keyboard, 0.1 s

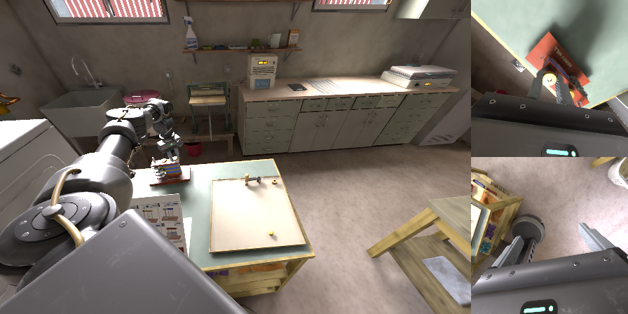R 613 342 -26, 0 100 0, 82 0 -57, 110. L -333 595 666, 0 100 0, -72 0 -70, 25. Base. Head 35 41. Camera 1544, 0 66 75, 100 0 0

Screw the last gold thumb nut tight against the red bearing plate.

L> e11 x25
